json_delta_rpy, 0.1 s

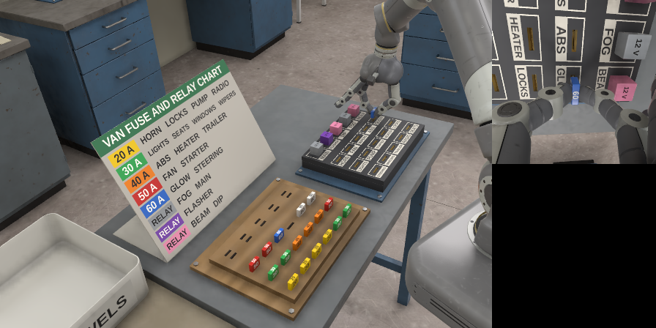R 644 -301 56, 9 3 -100, 94 33 10, 1, tips 0 -12 175, 30 103 173, 0 13 177, -30 103 173. Camera -207 689 799, 69 -43 -58, -58 -81 -9

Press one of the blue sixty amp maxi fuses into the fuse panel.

{"arm": {"position": {"x": 0.0, "y": -0.1, "z": -5.1}, "grip": 0.00}}
